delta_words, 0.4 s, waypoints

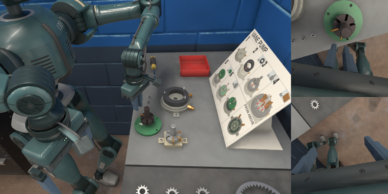R -180 391 235, 0 100 0, -37 0 -93, 110. L -61 545 576, 0 100 -1, -56 -1 -83, 16. Base. Camera 636, -4 66 75, 100 6 0

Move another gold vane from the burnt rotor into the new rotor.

R right 0 L right 5 down 40 near 5 tipaway 0 B500500500
